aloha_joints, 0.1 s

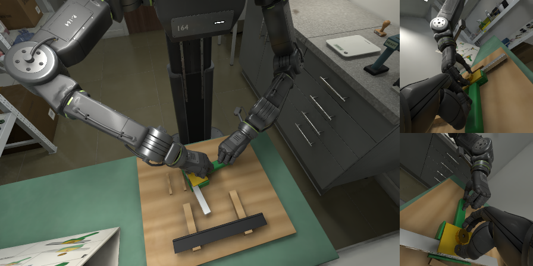R joints 72 47 -103 98 99 -35 -43, 460 -117 51, 0 -1 -100, 14 99 -1, 35, tips 12 16 105, 20 63 105, 5 63 105, -8 34 55, -18 33 49. L joints 18 25 -47 102 52 -41 -26, 442 -31 40, 16 -33 -93, -40 84 -36, 0, tips 18 -37 67, 14 -43 105, 5 -36 62, -9 -34 56, -19 -33 51. Torso joints 822. Base. Camera 745 -173 613, -60 15 -79, 26 96 -2
[0.314, 0.429, -0.816, 1.777, 0.904, -0.711, -0.453, 0.00, 0.018, -0.037, 0.067, 0.014, -0.043, 0.105, 0.005, -0.036, 0.062, -0.009, -0.034, 0.056, -0.019, -0.033, 0.051, 1.257, 0.816, -1.800, 1.702, 1.732, -0.619, -0.755, 0.43, 0.012, 0.016, 0.105, 0.020, 0.063, 0.105, 0.005, 0.063, 0.105, -0.008, 0.034, 0.055, -0.018, 0.033, 0.049, 0.822, 0.000, 0.000, 0.000]

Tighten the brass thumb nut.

[0.315, 0.419, -0.827, 1.744, 0.901, -0.706, -0.465, 0.00, 0.019, -0.037, 0.067, 0.014, -0.045, 0.105, 0.006, -0.036, 0.062, -0.009, -0.034, 0.056, -0.018, -0.033, 0.051, 1.215, 0.731, -1.706, 1.533, 1.967, -0.897, -1.273, 0.44, 0.012, 0.016, 0.105, 0.020, 0.063, 0.105, 0.005, 0.064, 0.105, -0.008, 0.034, 0.055, -0.018, 0.033, 0.049, 0.821, 0.000, 0.000, 0.000]
